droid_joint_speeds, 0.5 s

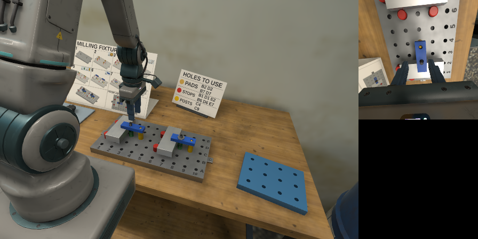R joints 6 22 6 133 -5 24 -86, 421 -8 134, 1 0 -100, -100 1 -1, 42. Torso joints 591. Base. Camera -131 -283 552, 80 15 -58, 25 -96 9

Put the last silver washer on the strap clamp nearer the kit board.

[-0.61, 0.09, 0.02, -0.15, -0.03, 0.07, 0.64, 0.62, 0.000, 0.000, 0.000, 0.000]
